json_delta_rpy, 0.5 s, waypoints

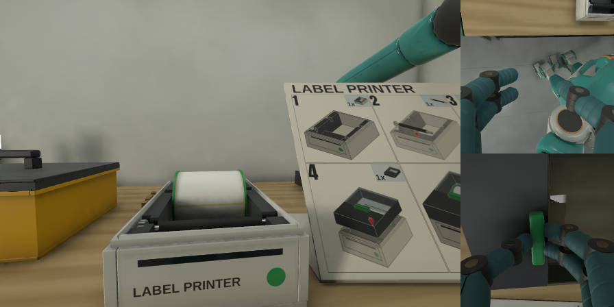R 487 -623 71, -1 0 -100, -41 -91 1, 7, tips 0 -12 144, 12 12 146, -12 12 146. L 292 269 405, 10 -27 -96, -47 -86 19, 41, tips 0 29 146, 12 -28 147, -12 -28 147. Base. Head -32 3. Camera 170 -48 152, 85 -52 -5, -52 -85 0

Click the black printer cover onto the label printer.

{"right": {"position": {"x": 28.6, "y": 59.2, "z": 72.1}, "rotation": {"roll": 0.2, "pitch": -0.3, "yaw": 7.2}, "grip": 0.00, "thumb": {"thumb_x": 0.0, "thumb_y": 36.9, "thumb_z": -25.9}, "index": {"index_x": 0.0, "index_y": -30.0, "index_z": -17.1}, "middle": {"middle_x": 0.0, "middle_y": -31.8, "middle_z": -17.9}}, "left": {"position": {"x": -0.3, "y": 0.3, "z": 0.0}, "thumb": {"thumb_x": 0.0, "thumb_y": 0.1, "thumb_z": 0.0}, "index": {"index_x": 0.0, "index_y": -0.1, "index_z": -0.1}, "middle": {"middle_x": 0.0, "middle_y": -0.1, "middle_z": -0.1}}, "base": {"forward": 0.1, "left": 0.2, "turn_left": 0.0}}
